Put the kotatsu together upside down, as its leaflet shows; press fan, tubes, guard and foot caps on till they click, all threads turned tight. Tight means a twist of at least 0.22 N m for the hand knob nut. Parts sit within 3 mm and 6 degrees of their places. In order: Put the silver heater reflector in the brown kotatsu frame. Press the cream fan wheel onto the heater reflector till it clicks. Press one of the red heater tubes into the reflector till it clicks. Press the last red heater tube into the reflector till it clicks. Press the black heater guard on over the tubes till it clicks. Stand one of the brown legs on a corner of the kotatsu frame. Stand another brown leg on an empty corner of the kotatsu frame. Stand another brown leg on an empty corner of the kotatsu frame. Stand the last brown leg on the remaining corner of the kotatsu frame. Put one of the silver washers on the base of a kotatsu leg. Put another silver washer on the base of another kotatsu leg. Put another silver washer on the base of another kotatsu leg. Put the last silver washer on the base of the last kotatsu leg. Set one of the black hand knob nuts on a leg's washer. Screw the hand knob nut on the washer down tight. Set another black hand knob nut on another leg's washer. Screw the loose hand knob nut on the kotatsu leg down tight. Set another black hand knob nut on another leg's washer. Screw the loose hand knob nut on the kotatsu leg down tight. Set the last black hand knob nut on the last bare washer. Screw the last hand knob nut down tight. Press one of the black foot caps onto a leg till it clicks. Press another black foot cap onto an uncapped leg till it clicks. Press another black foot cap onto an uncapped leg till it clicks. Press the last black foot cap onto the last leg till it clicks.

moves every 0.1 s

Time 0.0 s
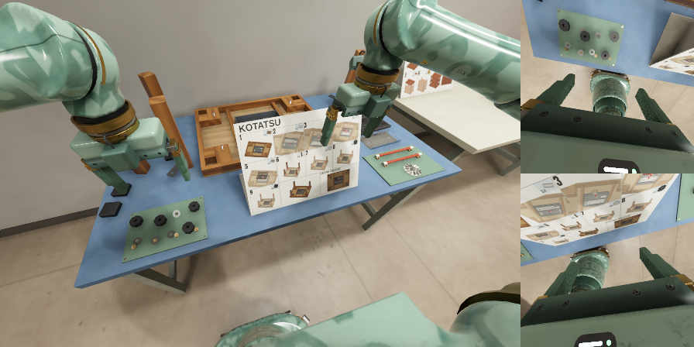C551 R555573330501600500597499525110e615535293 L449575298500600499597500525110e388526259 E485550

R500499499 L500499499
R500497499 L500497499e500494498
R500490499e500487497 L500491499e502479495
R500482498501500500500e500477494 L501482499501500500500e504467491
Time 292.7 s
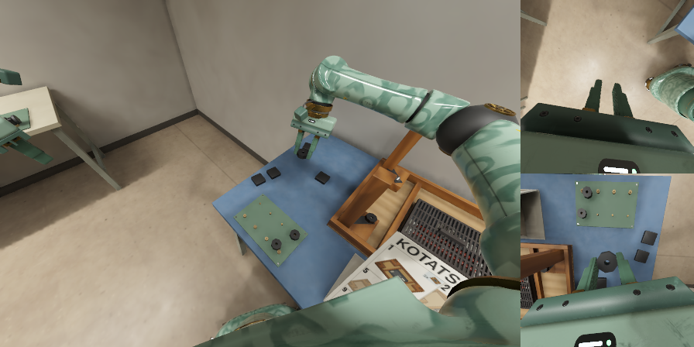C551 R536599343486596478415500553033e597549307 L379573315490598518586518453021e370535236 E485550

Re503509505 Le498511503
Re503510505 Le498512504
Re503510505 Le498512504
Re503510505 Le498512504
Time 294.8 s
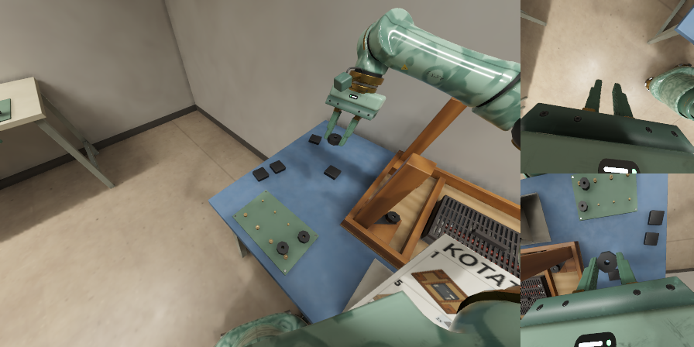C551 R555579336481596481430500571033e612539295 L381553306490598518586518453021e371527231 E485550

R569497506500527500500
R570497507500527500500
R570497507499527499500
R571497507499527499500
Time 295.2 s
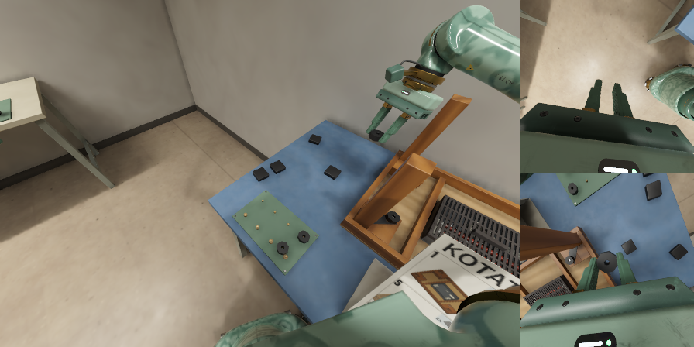C551 R581578339476596489458500591033e625539281 L381553306490598518586518453021e371527231 E485550

R571497507500527499500
R571498506500527499500
R571498507500527499500
R570498507500527499500
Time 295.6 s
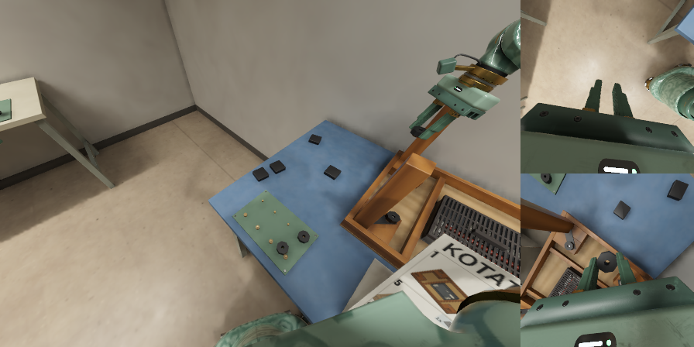C551 R614577342473596499501501600033e631539271 L381553306490598518586518453021e371527231 E485550

R570498507500527499500
R570500507501527499500
R568503507501526499500
R555515506500521499500
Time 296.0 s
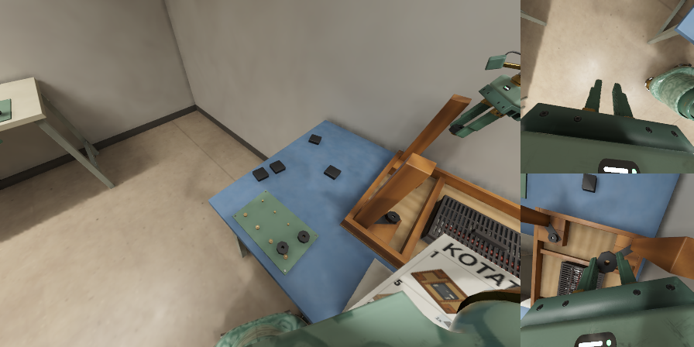C551 R642578344475596509537501593033e631539272 L381553306490598518586518453021e371527231 E485550

R537528505500515499500
R520540504500508498500
R508546502501503499500
R501550501
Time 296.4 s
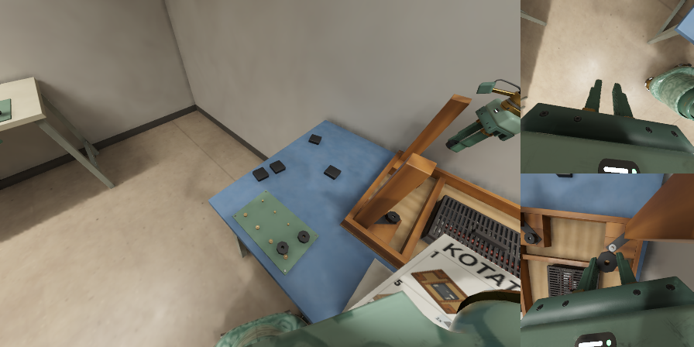C551 R650595345477596512547501588033e629542274 L381553306490598518586518453021e371527231 E485550

R499551501
R498549501500500499500
R499546501e495511507
R500537500
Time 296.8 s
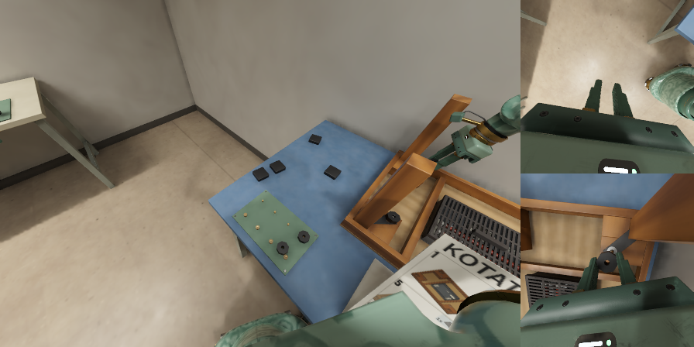C551 R650615345477597512547501588033e628547275 L381553306490598518586518453021e371527231 E485550

R500524501
R500512500
hold
hold
hold
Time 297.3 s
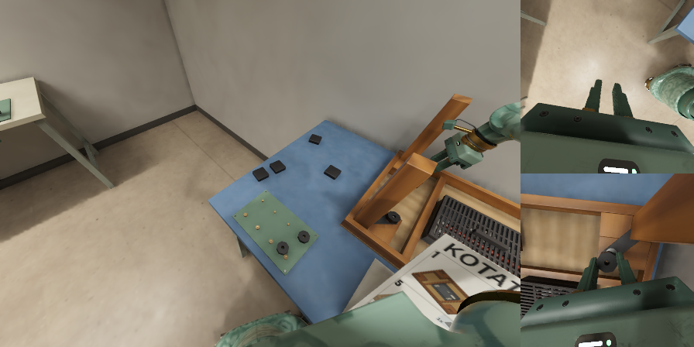C551 R650619345477597512547500588033e627549277 L381553306490598518586518453021e371527231 E485550

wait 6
R499501502
R499502504
R499504504
R500505503
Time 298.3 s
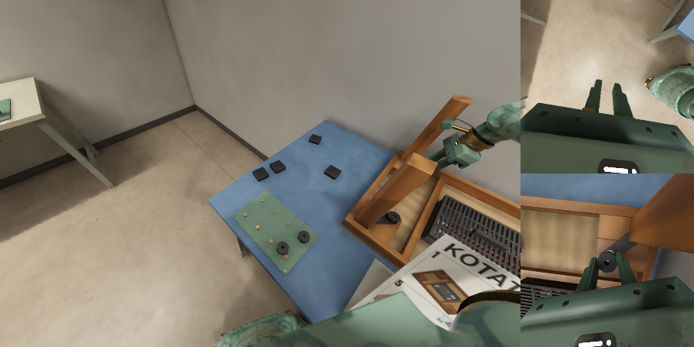C551 R649620346477597512547500588033e625550279 L381553306490598518586518453021e371527231 E485550

R500507502
R500509500
R500508500
R501505499
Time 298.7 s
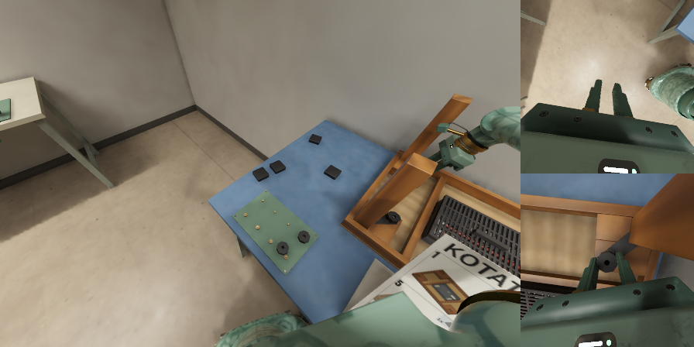C551 R649624347477597512547500588033e624552281 L381553306490598518586518453021e371527231 E485550

R500502499500500500500
hold
R500501499
hold
R500501499500504500504
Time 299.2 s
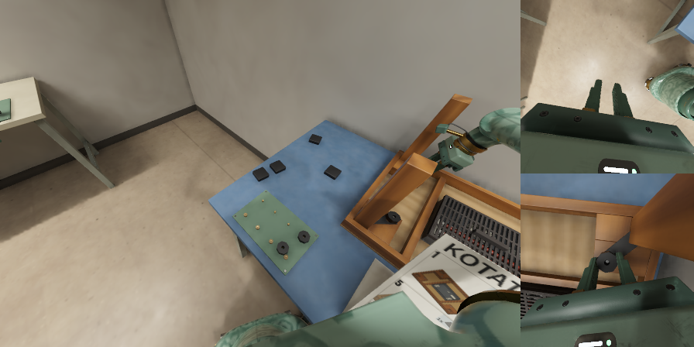C551 R649624347477597512547500588033e624553282 L381553306490598518586518453021e371527231 E485550

R500500500500525500500
R501500500499548500500
R501500499499559501500
R501500499499562501500
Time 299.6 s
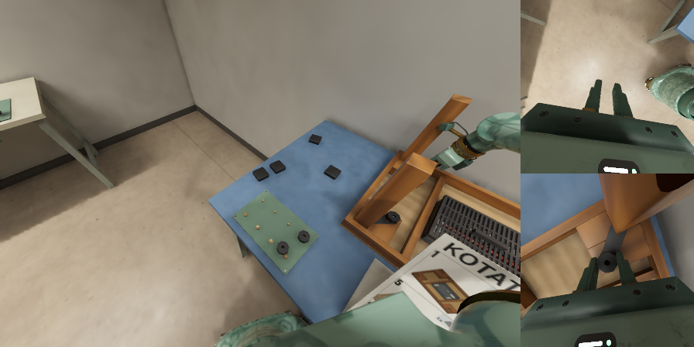C551 R650624348490597524591499540033e631548271 L381553306490598518586518453021e371527231 E485550

R501501498499561502500
R500501498499561502500
R500501498499562502500
R500501498499562502500
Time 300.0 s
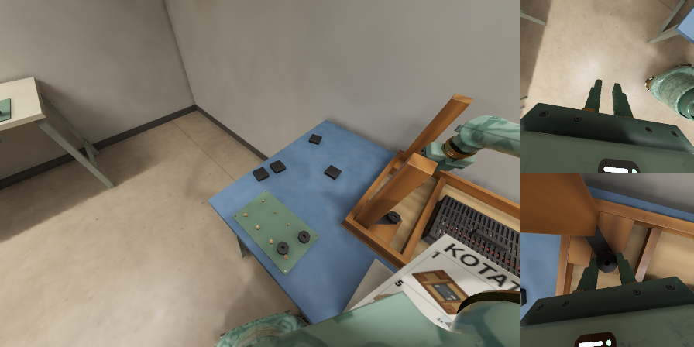C551 R650624347513596523589499455033e633545267 L381553306490598518586518453021e371527231 E485550

R499501498500562502500
R499501498500559502500e491503517
R499501498500541502500
R499501498500515502512
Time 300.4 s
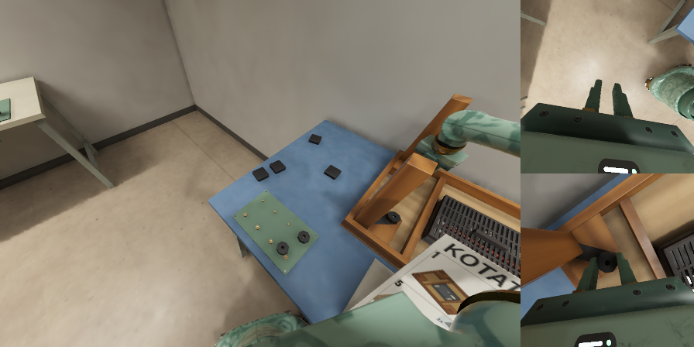C551 R650624347524596511541500409033e630547273 L381553306490598518586518453021e371527231 E485550

R499501498500481501500
R499500499501454501500
R500499500501441500500
R499499500501438500500
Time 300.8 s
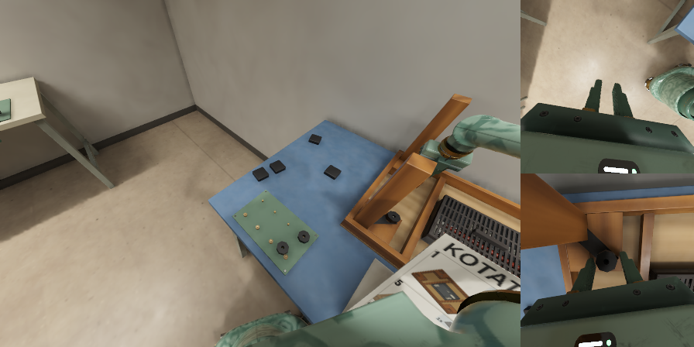C551 R650624347513597522587500451045e632546268 L381553306490598518586518453021e371527231 E485550

R499499501501437500500
R500499500501439500500
R499499500501439500500
R499499500501437499500
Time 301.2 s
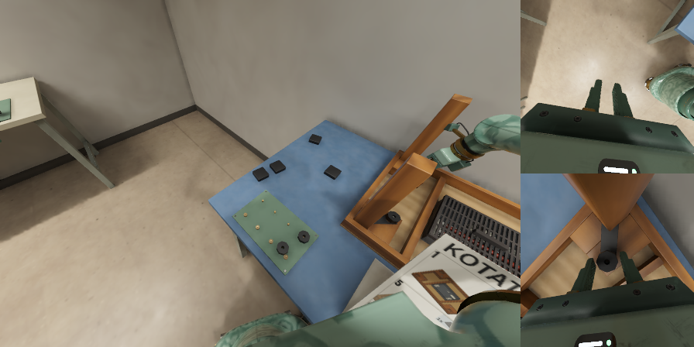C551 R649624347490597524594501535045e632547268 L381553306490598518586518453021e371527231 E485550

R499499500501437499500
R499499500501438499500e476515537
R499500499501457500500
R499499500501483500484
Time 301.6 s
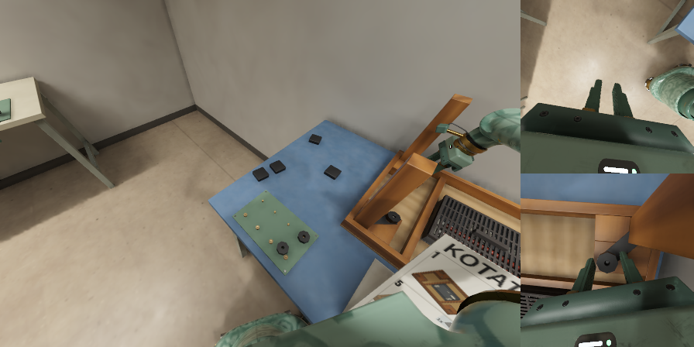C551 R649624347476596512548500588044e624552280 L381553306490598518586518453021e371527231 E485550

R501500499500516499500
R501500500499544500500
R502500499499559500491
R501500499499563501500
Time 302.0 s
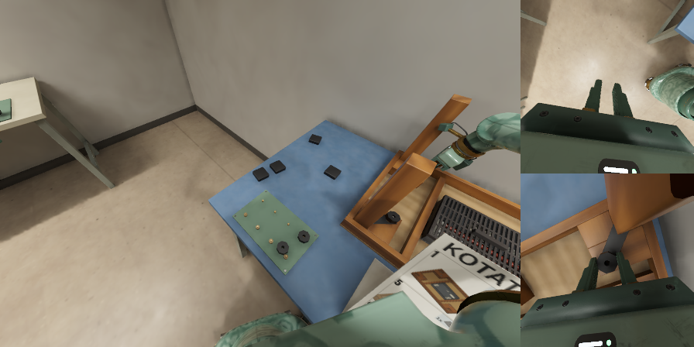C551 R650624348489597523589499545034e630548272 L381553306490598518586518453021e371527231 E485550

R501500498499562501500
R501500498499561502500
R500500498499560502500
R500500498499562502500
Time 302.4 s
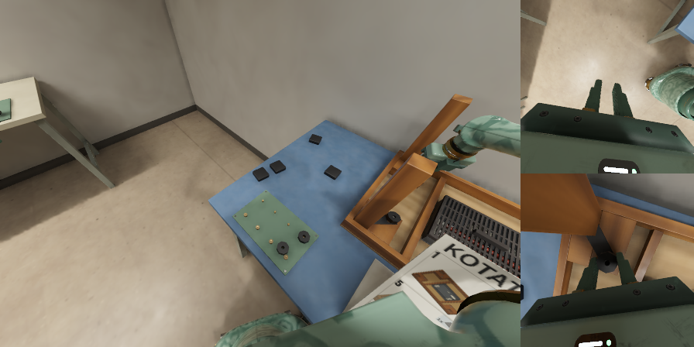C551 R650624347511597523592500460033e633546267 L381553306490598518586518453021e371527231 E485550

R500500498500563502500
R499500498500562501504e491501518
R499500498500545500500
R499500498501521500512
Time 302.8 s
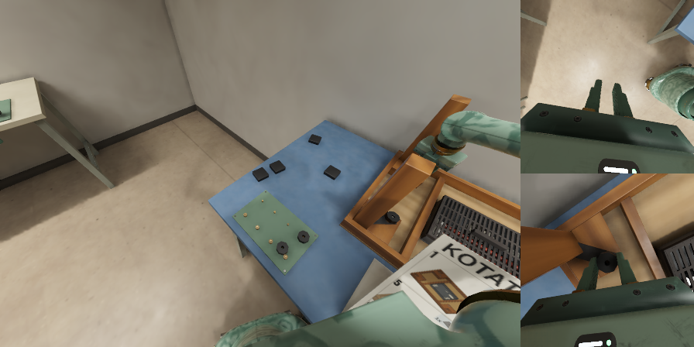C551 R650625347523597511542500409045e630547273 L381554307490598518586518453021e371527231 E485550

R499500498501488500500
R500500500501459500500
R500500501500442500500
R499499500501437500500
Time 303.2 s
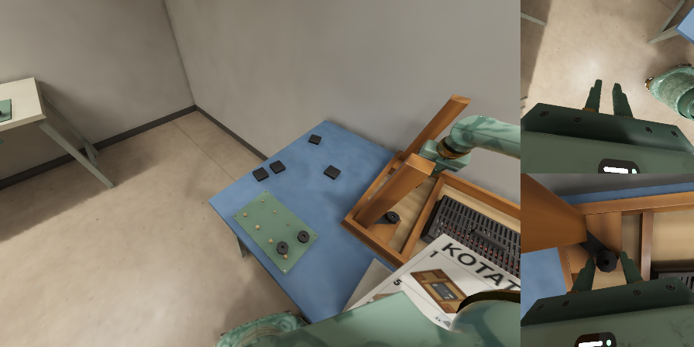C551 R650625347516597520579500438045e632546269 L381554307490598518586518453021e371527231 E485550

R499498500501438500500
R500498500501440500500
R500499500501439500500
R499500500501438499500
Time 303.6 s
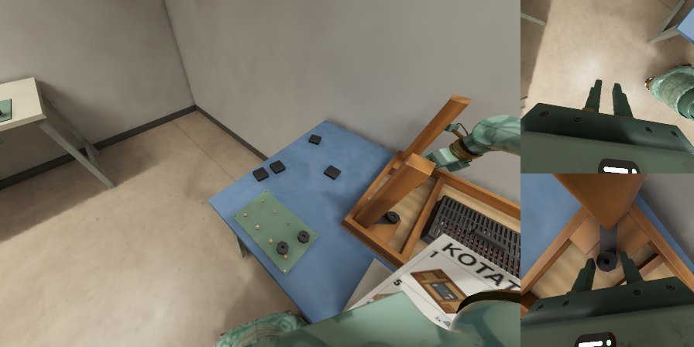C551 R650625347491597524595501531045e632547269 L381554307490598518586518453021e371527231 E485550

R499499500501437499500
R499499500501437499500
R498500500501453500500
R498501499501477500484
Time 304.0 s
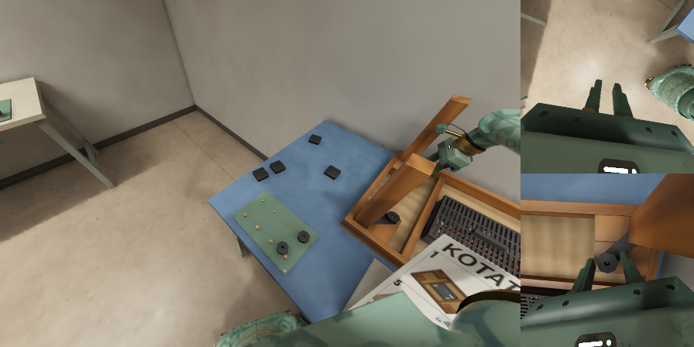C551 R649625347476596512548500588042e624553281 L381554307490598518586518453021e371527231 E485550

R501500499500510499500
R502499499499539499500
R502500499499558500500
R502500498499564501500
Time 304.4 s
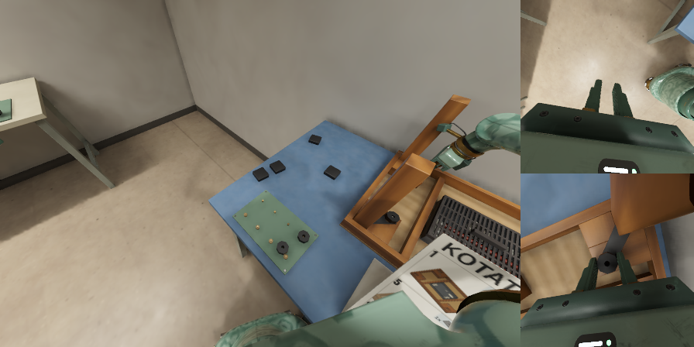C551 R649625348488596523588499548035e630550273 L381554307490598518586518453021e371527231 E485550

R502500498499563501490
R501500497498560502500
R500500497499561502500
R500500497499562502500
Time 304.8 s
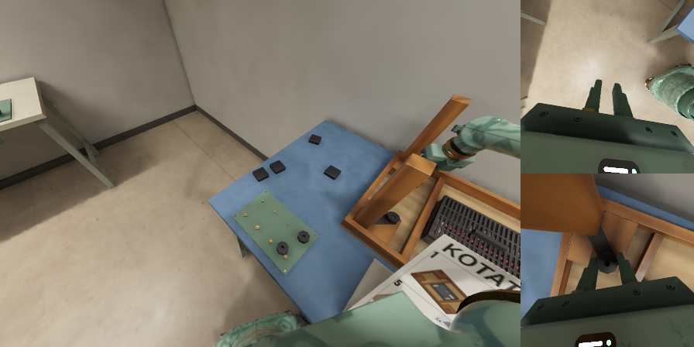C551 R650625348507596525597499475034e633546267 L381554307490598518586518453021e371527231 E485550

R499500497499563502500e495500511
R499500497500563502500
R498500497500550501500
R498500497500526501500
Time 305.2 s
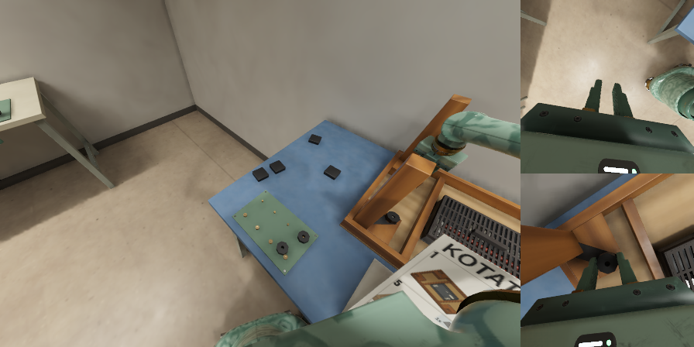C551 R650625347524597511543500410034e630547272 L381554307490598518586518453021e371527231 E485550

hold
hold
hold
R498500498500475501511
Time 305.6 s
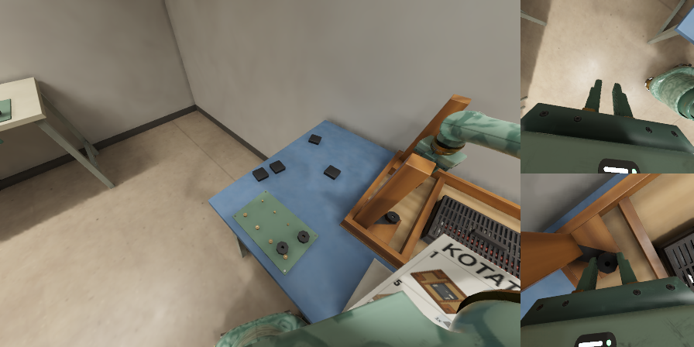C551 R650625347523597511543500410034e629547273 L381554307490598518586518453021e371527231 E485550

R498500499500450501500
R500499500501438500500
R500499501502438500500
R500499500501439500500
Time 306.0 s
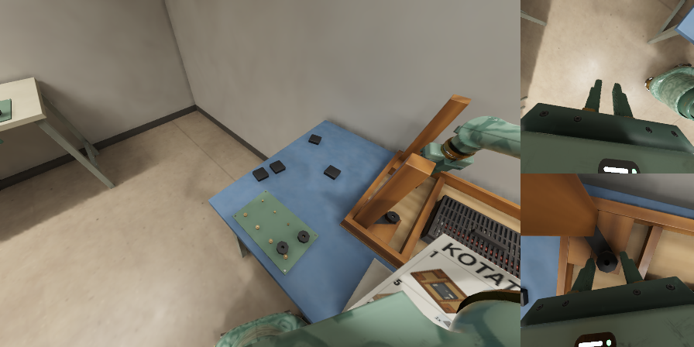C551 R650625347506597525597501474045e632546268 L381554307490598518586518453021e371527231 E485550

R499499499501440500500
R499499499501439499500
R499499500502438499500
R498500500501437499500e484514529
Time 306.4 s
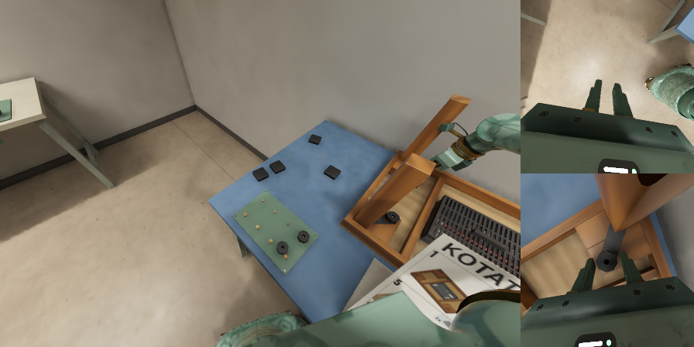C551 R649625347485597521582500557045e630548271 L381554307490598518586518453021e371527231 E485550

R498500500501440499500
R499499500501459500500
R499500499500485500483
R501500499499519500500
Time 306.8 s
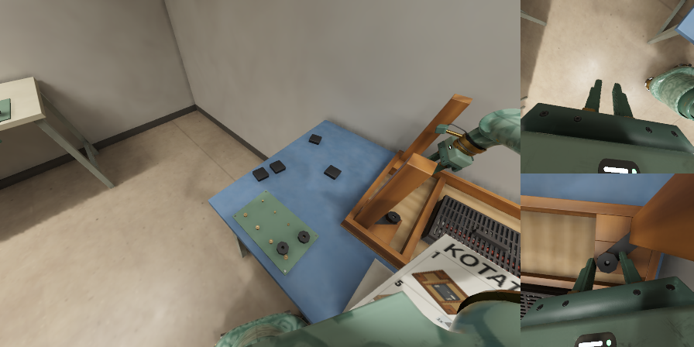C551 R649625347477596513550500587035e624553281 L381553306490598518586518453021e371527231 E485550

R502500500499546500500
R502500499499560500500
R502500499499563500500
R502500498499562501500
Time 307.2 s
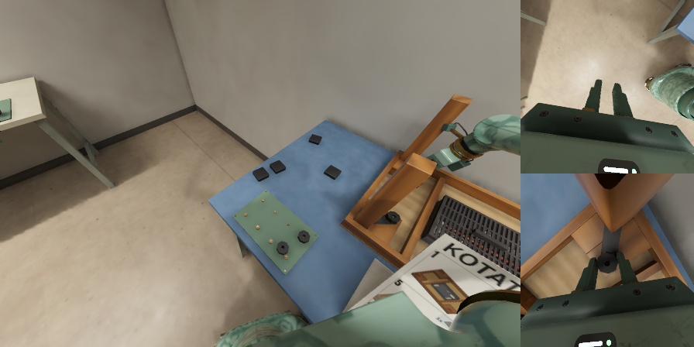C551 R650625348492597525594499533035e632547269 L381553306490598518586518453021e371527231 E485550

R501500498499562502490
R501500498499562502500
R501500498499562502500
R500500498499563502500e493501514
